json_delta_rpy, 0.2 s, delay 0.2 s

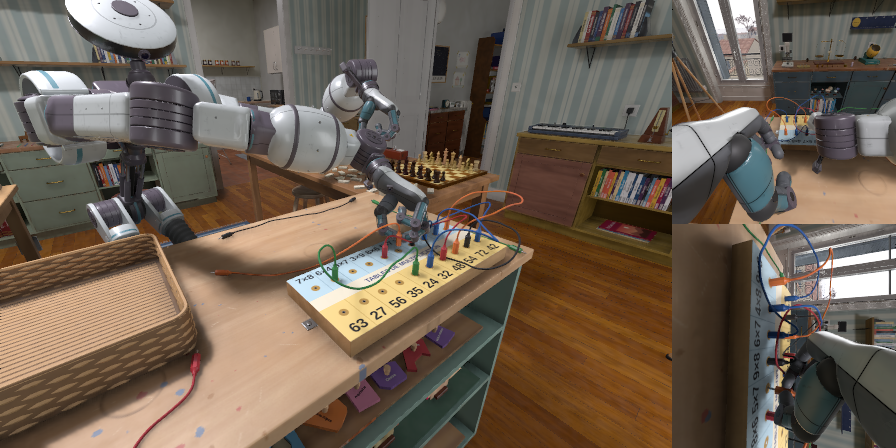R 962 92 64, 22 -73 -64, 96 29 -1, 0, tips 24 43 133, 27 69 136, 8 56 79. L 761 332 224, 1 -47 -88, -100 -3 1, 11, tips 24 -36 134, 26 -81 135, 9 -54 93. Camera 1193 -467 372, -53 74 -41, 82 58 -2

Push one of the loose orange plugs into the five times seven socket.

{"right": {"position": {"x": -0.7, "y": 1.6, "z": -1.4}, "thumb": {"thumb_x": -0.1, "thumb_y": 1.9, "thumb_z": -1.0}, "index": {"index_x": 0.5, "index_y": -1.4, "index_z": -0.3}}, "left": {"grip": 0.10}}
